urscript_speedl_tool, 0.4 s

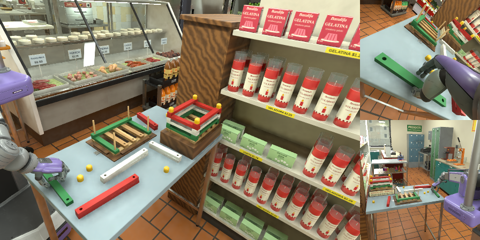R -408 634 568, 0 100 0, 66 0 75, 34, tips 14 23 122, 23 72 123, 6 72 123, -8 31 78, -18 32 70. Base. Camera 656, 5 50 86, 100 -9 0

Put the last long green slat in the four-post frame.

speedl(in_tool([0.000, 0.000, 0.008, 0.00, 0.00, 0.00]), a=5)
rq_move(167)
set_thumb([0.001, 0.007, 0.000])
set_index([0.000, -0.003, 0.000])
set_middle([0.000, -0.005, 0.000])
set_ring([0.000, 0.000, 0.000])
set_little([0.000, 0.000, 0.000])
set_base([0.000, 0.000, 0.000])
